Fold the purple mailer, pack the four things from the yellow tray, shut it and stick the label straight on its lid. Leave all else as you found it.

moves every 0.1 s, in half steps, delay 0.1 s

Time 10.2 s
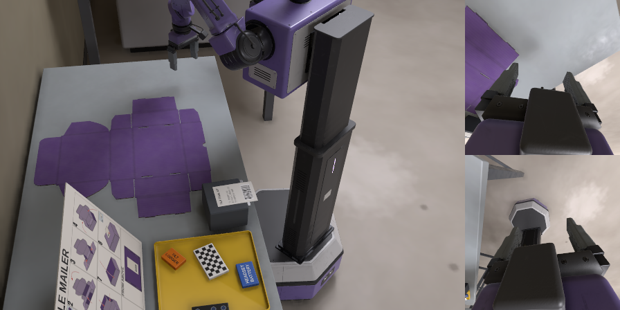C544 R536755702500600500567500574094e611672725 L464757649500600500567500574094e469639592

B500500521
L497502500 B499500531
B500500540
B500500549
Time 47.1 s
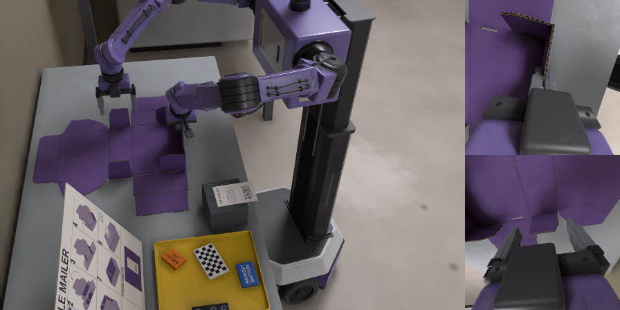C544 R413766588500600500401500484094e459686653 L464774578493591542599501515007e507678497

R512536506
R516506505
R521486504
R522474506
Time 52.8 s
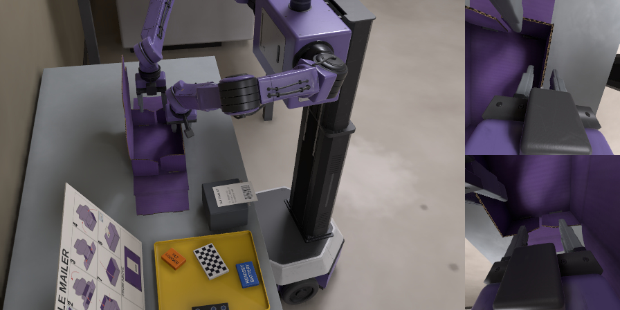C544 R441765592499600500401499485065e461678666 L464773577494591541599500515036e507678496

L497412472472496493497
L498424447477480490500e528432501
L496444418482462486497e542446479
L497464390488444484500
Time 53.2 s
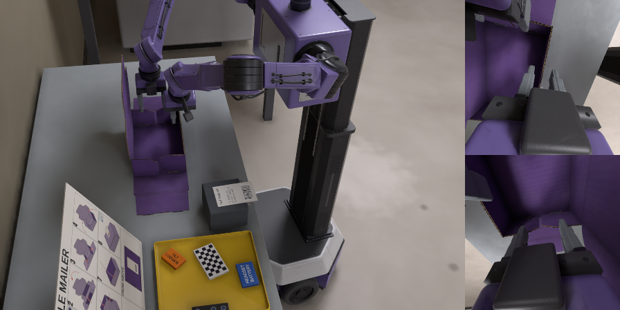C544 R441765592499600500401499485065e461678666 L464761573495596528598500518033e510666499

L495476374491434484496
L497482365492428483500
L495484364494426482497e559472458
L497484362494424482500e557478460
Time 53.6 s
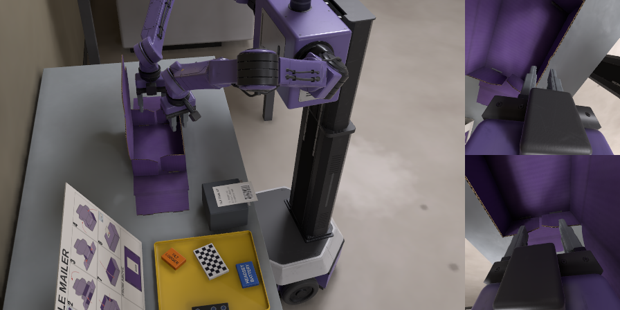C544 R441765592499600500401499485065e461678666 L464755556495598521588494548026e518659493

L496488361494424482496e554482465
L493498360492424483500e544486472
L489514358488424484494e530492483
L483538358485426486500e508502491
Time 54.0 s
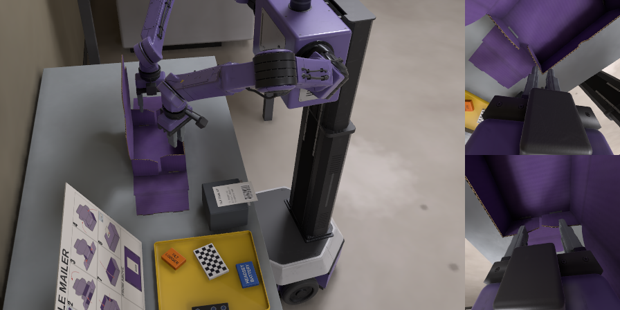C544 R441765592499600500401499485065e461678666 L464753534496599516561489579019e527656487

L477560355482428489495e490512500
L470578353478428491500e472522506
L468586354478430494494
L470586363478434494500
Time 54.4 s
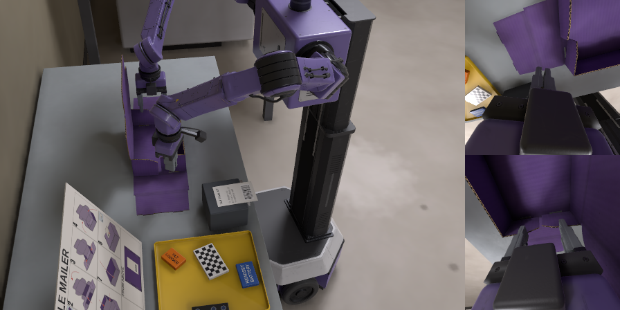C544 R441765592499600500401499485065e461678666 L461760512498600507525494597006e527657486

L472578379479442496500
L478562407485456496500
L484544435489470498500
L490526463493482500500
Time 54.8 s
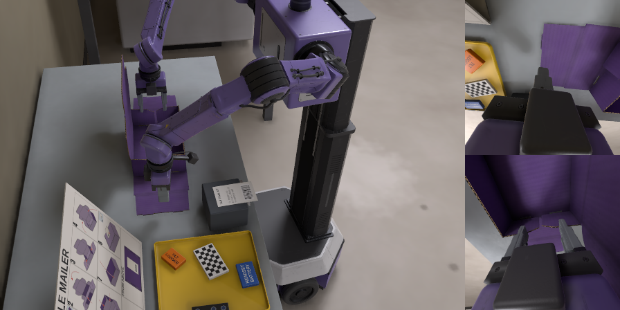C544 R441765592499600500401499485065e461678666 L457772493501600496493504600000e520663488

hold
hold
hold
hold
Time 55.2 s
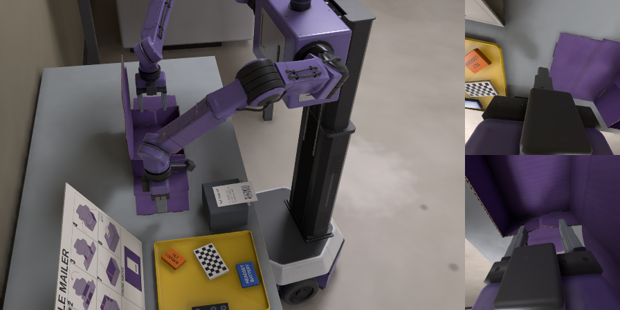C544 R441765592499600500401499485065e461678666 L456775488501600493485507599000e518665489

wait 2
L494504499
hold
L494504499
L494504499
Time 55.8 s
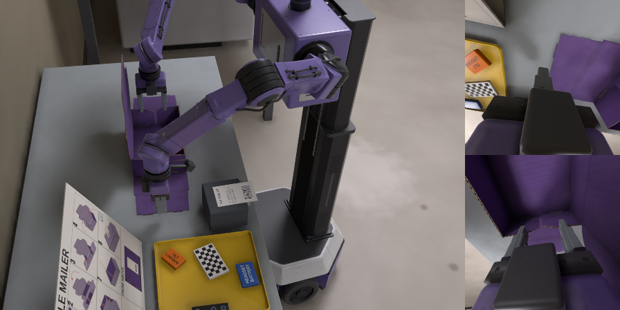C544 R441765592499600500401499485065e461678666 L456775488501600493485507599000e518665489

hold
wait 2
L500522503500486500500
L501542504500474500500
L501550504500474500500
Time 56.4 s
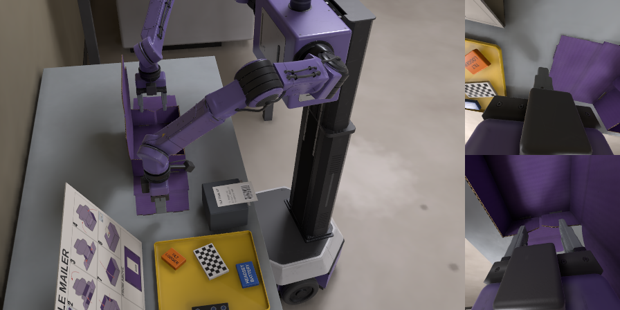C544 R441765592499600500401499485065e461678666 L456777488501600493482507598000e518666489

L500542503500482500500
L498526501
L498516501
L496508505
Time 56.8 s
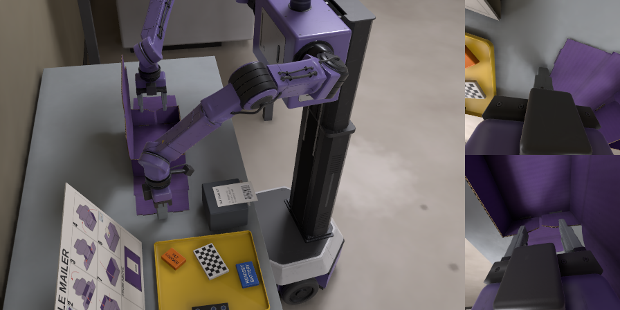C544 R441765592499600500401499485065e461678666 L456783489501600493472507596000e515669491

L496504511
L495502514500500497500
L494502515501500494500
L496500511502500489500
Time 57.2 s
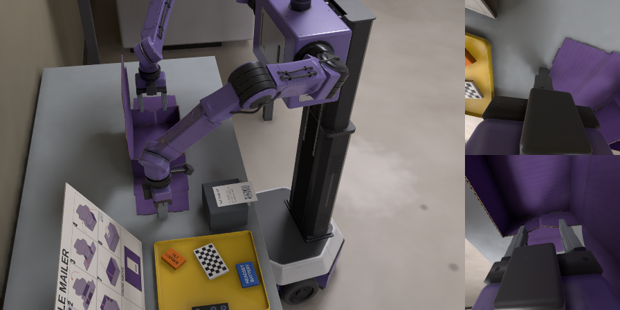C544 R441765592499600500401499485065e461678666 L456783490502600493472507596000e514669492

L495500506504500482500e490524503
L495498506508498474500e482538503
L495498506512498466500
L496498505516498458500
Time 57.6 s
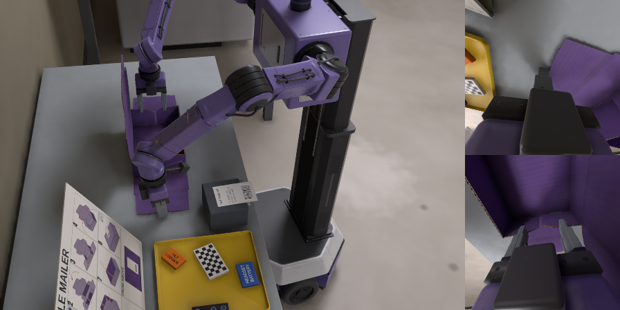C544 R441765592499600500401499485065e461678666 L456783491512599495472508596000e512672492

L498496507518500457500
L496496508519512466500
L493498508518524481500
L495498506520532493500
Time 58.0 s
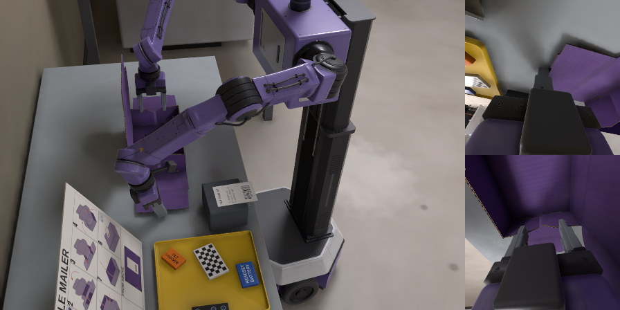C544 R440765592499600500401499485065e461678666 L456782491532595503476505597000e507681495

L496496505517534500500
L498492504516524508500
L497488502515514514500
L496480505518504521500
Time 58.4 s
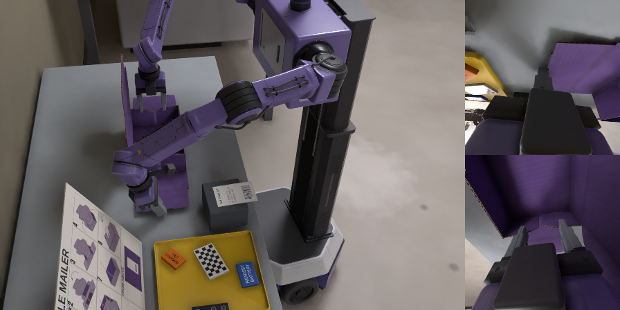C544 R440765592499600500401499485065e461678666 L456781491533594506491497600000e507684495

L496472508521498524500
L494466512523496528500
L494464515526494531500e564472442
L493462520528492531500e570482440
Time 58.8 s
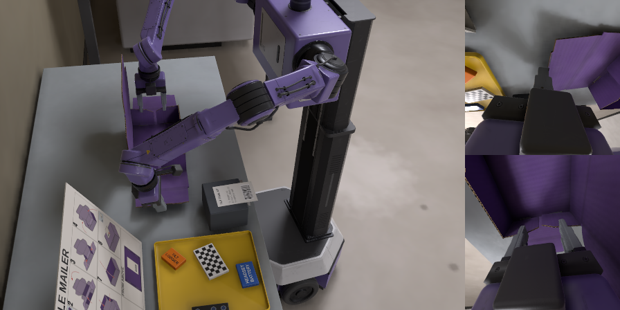C544 R440765592499600500401499485065e461678666 L455777492520597516492485599000e513679488

L492458526530490533500
L489452536528488531500
L488446544525486526500
L490442553517486520500
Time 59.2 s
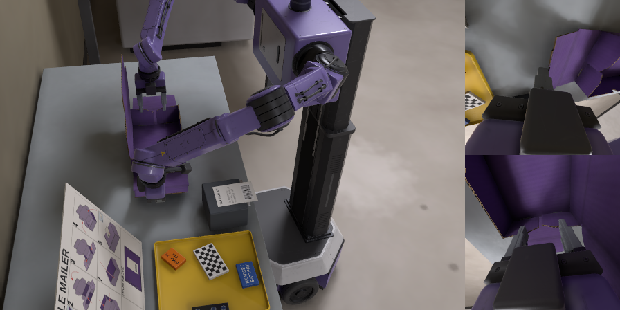C544 R440765592499600500401499485065e461678666 L455770496501595531491469595000e524676479

L487442560511488512500
L488444567505492506500
L486448571502494503500
L487452572501498504500
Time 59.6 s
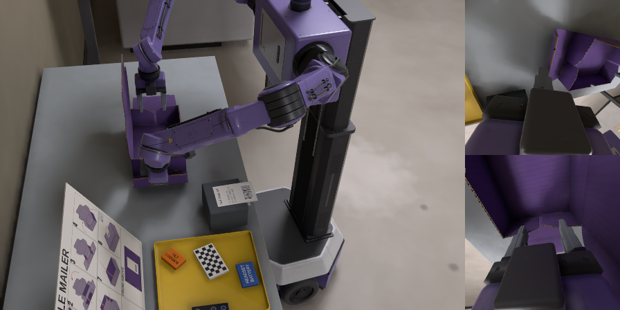C544 R440765592499600500401499485065e461678666 L453761505492593537488463592000e530671477

L487458572501498504500
L486466571499500506500
L486472571e489476518
L486482568499498506500
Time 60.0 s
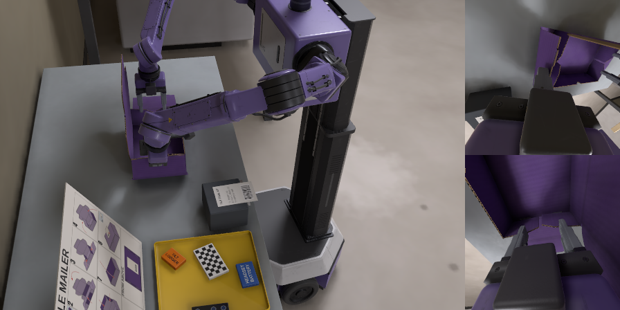C544 R440765592499600500401499485065e461678666 L451754516489593536488463592000e530665480

L486490565499498506514
L488498557495498504508
L489504548490500500514
L490510540485500496500
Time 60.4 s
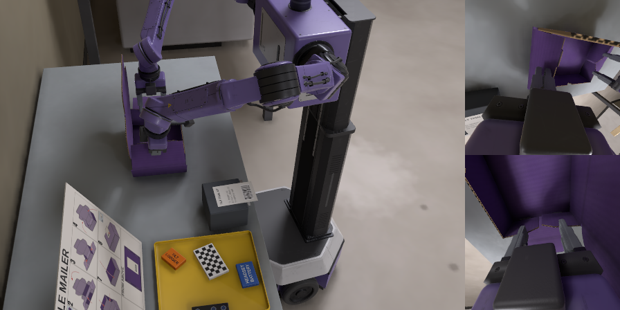C544 R440765592499600500401499485065e461678666 L450752526486593535488464592007e527661483

L491514532480500497511
L494518525478498497500
L495520516478498497513
L496524511475498496500
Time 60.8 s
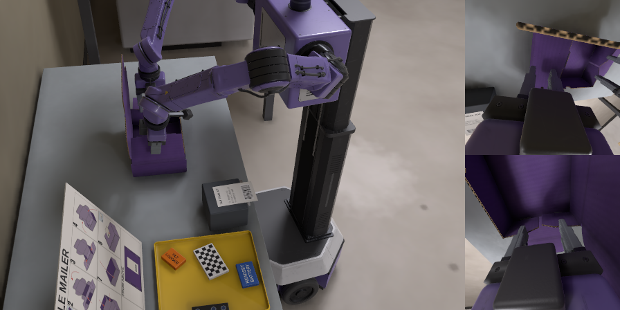C544 R440765592499600500401499485065e461678666 L449753531487596525487473596040e522657490

L498528507474500495513
L498530504474500495500
L497532500474500495520
L497536502474500495500
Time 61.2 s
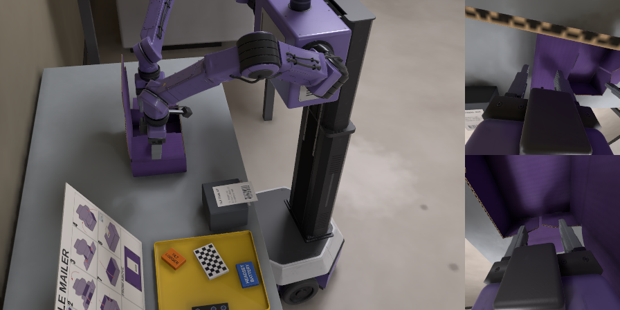C544 R440765592499600500401499485065e461678666 L449757532490599512486487598068e517653499

L497536502475500496500e468500557
L498528504
L497518502
hold
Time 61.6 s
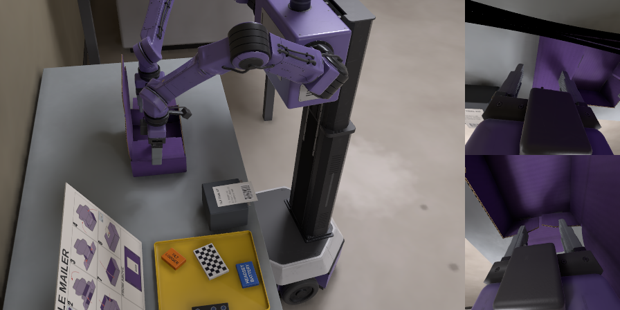C544 R440765592499600500401499485065e461678666 L449762533491600500486498599074e512653508

L497506500497500500500
hold
hold
hold
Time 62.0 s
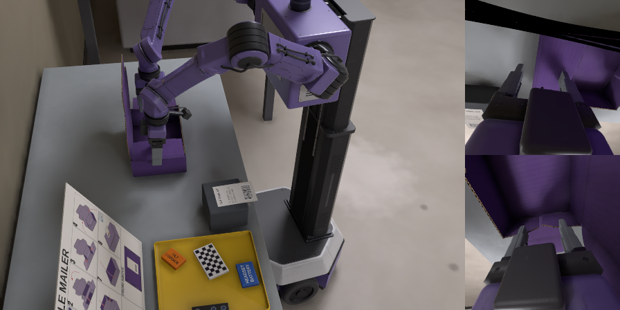C544 R440765592499600500401499485065e461678666 L449763533491600499486500599074e512653509

hold
Le501512482
L498502501e503526460
Le506538445
L498502504498500501492e505534454
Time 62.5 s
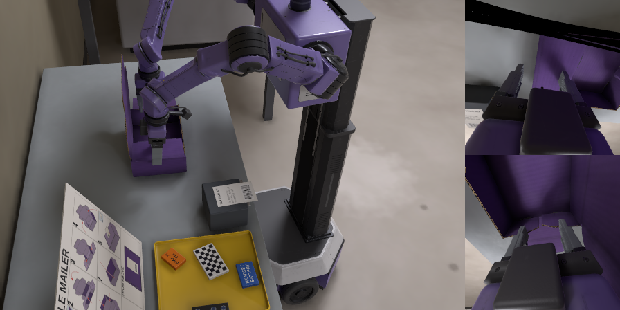C544 R440765592499600500401499485065e461678666 L449763533491600499486500599074e512654507

L500506510495500504500
L498516514492500513500
L496532511492500526500
L491546502492500536500
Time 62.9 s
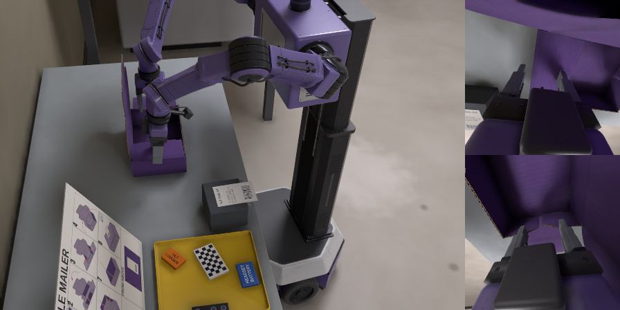C544 R440765592499600500401499485065e461678666 L449764534487599496485502599066e512658502

L490556493493500540500e485478554
L488562487494500542500e478486564
L488564481493502540500e475502554
L490562483495502534482e474518535
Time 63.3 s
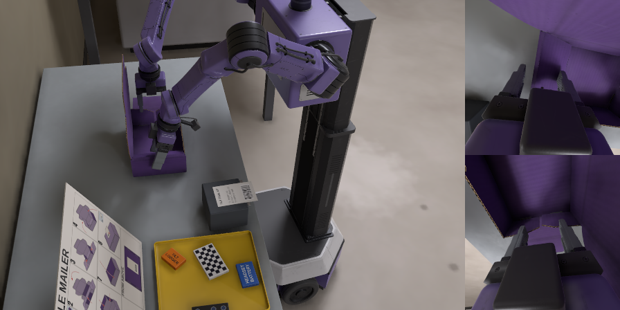C544 R441765592499600500401499485065e461678666 L447771534465593492484502599066e511654509

L493540490
L499524496500502510466
L499514496
L500514493498500501487
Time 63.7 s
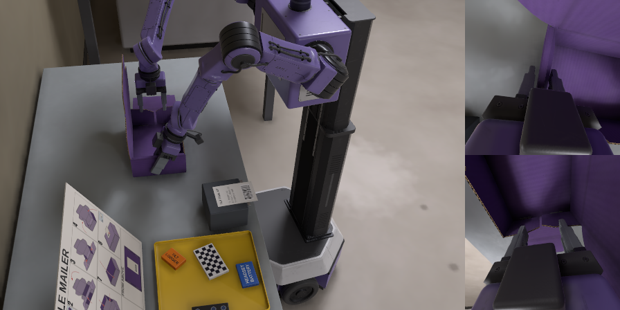C544 R441765592499600500401499485065e461678666 L446777533454589492485501599031e508656513

L498518491
L498522494
L498526494
L498524494
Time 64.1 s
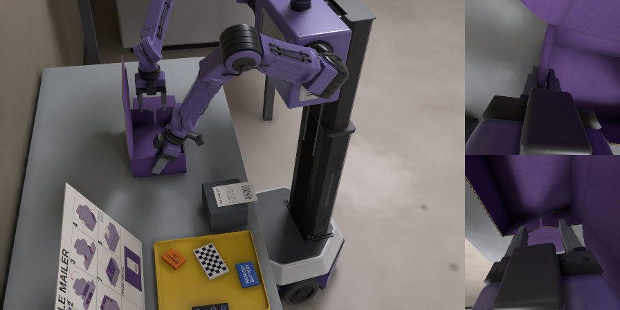C544 R440765592499600500401499485065e461678666 L446777532453588493485500599021e508657512

L498520494
L498514494496500498490
L498512494497500500490
L498510494497500500490
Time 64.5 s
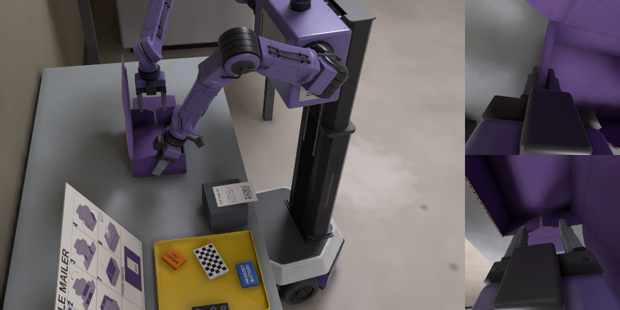C544 R440765592499600500401499485065e461678666 L447779532453588493485500599017e507659511

L498512497496498498492
L498514497
R496502498500500500500 L497502500500500500500
hold
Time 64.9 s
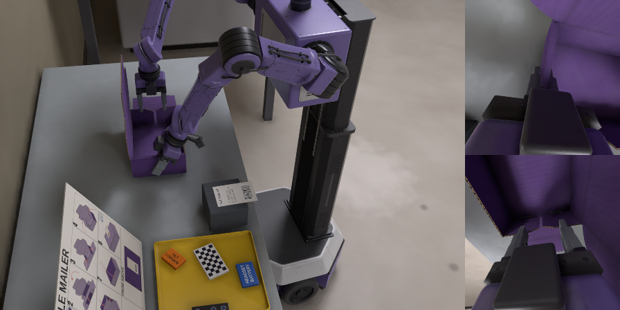C544 R441765592499600500401499485065e461678666 L447779532454588492485501599013e507659511

hold
R497504500
hold
L496504501
L497508500497498500500
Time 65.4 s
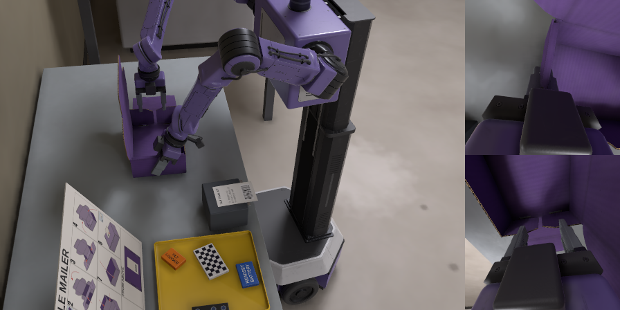C544 R440765592499600500401499485066e461677666 L447779532453588493486500599013e508658510

L497512500496498498500
L497516500
L497520500
L497524500
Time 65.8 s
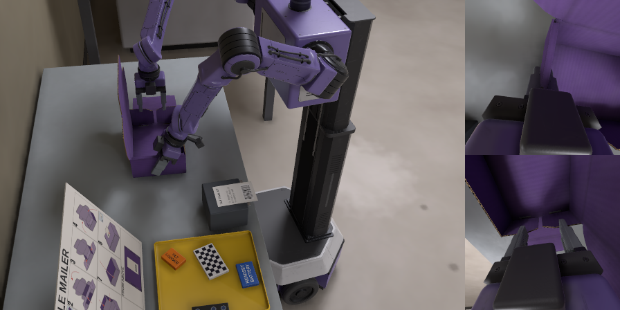C544 R440765592499600500401499485066e461677666 L446779532454588493486501599013e507658511

L497528500497498500500
L497530500
L497532500
hold
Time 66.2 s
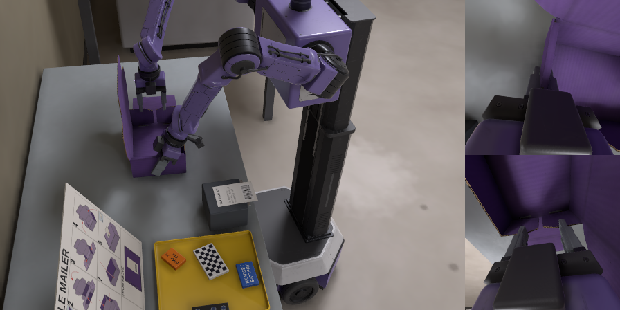C544 R440765592499600500401499485065e461677666 L447779532454588492485501599013e507659511

hold
hold
R498480504500504497500 L497522500
R497460512500512497493 L497516500
R494458532500528500500 L498514501
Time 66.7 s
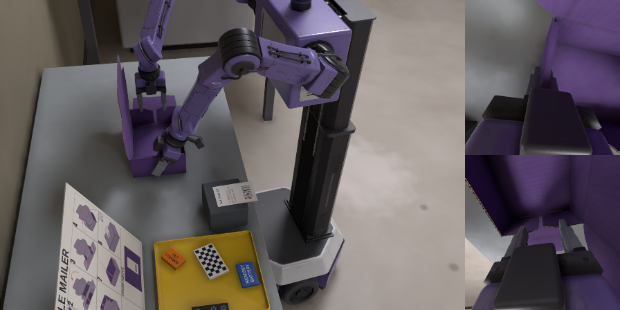C544 R441764592499600500401499485066e462677666 L447779532454588492486501599013e507659511

R491472552500546500493e517476550
R490490567500560500500
R489500576499566498493
R489504578499570498500
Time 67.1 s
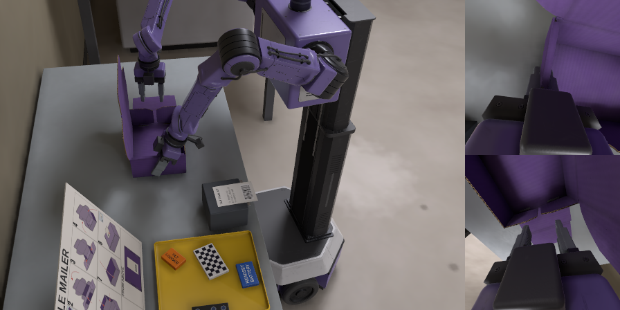C544 R440759599499600500400499505051e464673673 L447779532454588492486501599013e507659511

R489508578500570497493
R489512576502572499500e524496555
R488518574502570499490
R487526570503570500500
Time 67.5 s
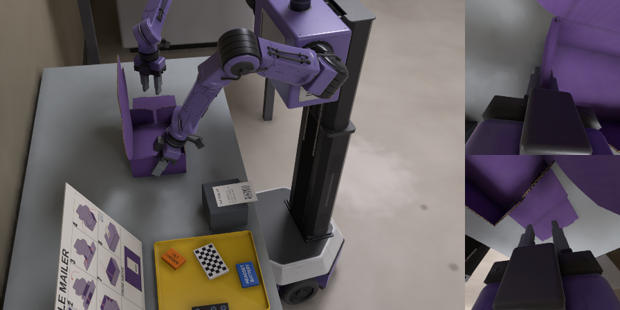C544 R439760611500600500409500542037e468671682 L447779532454588492486501599013e507659511

R486534568504570502491
R485540564504570502500
R487544562504572502492e509506518
R486546561505570504500e507512520
